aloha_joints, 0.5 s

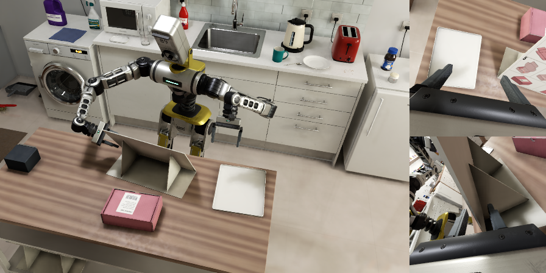R joints 80 35 -88 62 -29 82 -60, 495 -89 145, -33 85 -41, 86 9 -50, 44. L joints 143 105 -110 133 -98 100 39, 332 421 230, 49 12 -87, 24 -97 0, 110. Torso joints 434. Base. Camera 1534 887 1373, -68 -33 -65, -45 89 3
[2.491, 1.839, -1.911, 2.317, -1.716, 1.739, 0.687, 1.00, 1.402, 0.619, -1.532, 1.090, -0.507, 1.429, -1.056, 0.40, 0.434, 0.000, 0.000, 0.000]

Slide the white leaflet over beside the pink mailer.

[2.492, 1.840, -1.911, 2.317, -1.716, 1.739, 0.687, 1.00, 1.443, 0.622, -1.510, 0.930, -0.503, 1.598, -1.084, 0.52, 0.434, 0.000, 0.000, 0.000]
